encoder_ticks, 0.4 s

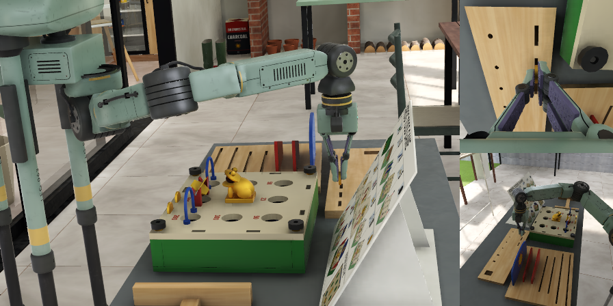R joints 50 106 -90 87 -74 91 126, 783 -49 72, 0 0 -100, -100 -2 0, 4. Torso joints 564. Base. Camera 876 -1640 611, -20 94 -29, 98 18 -7
2615,3253,1028,3039,1205,3081,3484,4,564,0,0,2048

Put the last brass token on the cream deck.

2614,3254,1028,3038,1207,3083,3483,0,564,0,0,2048
